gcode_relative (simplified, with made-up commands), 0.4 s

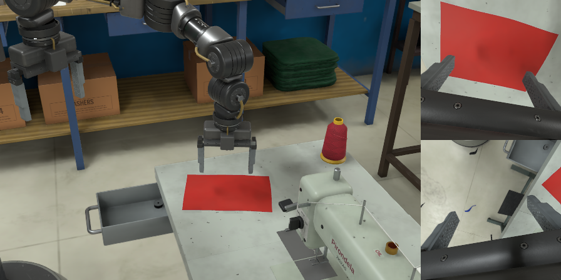R 450 86 452, 0 0 -100, 0 100 0, 110. L 592 440 176, 0 -2 -100, 79 62 -1, 110. Camera 1221 -379 885, -55 66 -52, 77 64 0

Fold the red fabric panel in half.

T2 G91 G1 X3.9 Y-0.7 Z-24.8 A0.3 B0.2 C-0.4 S110.0
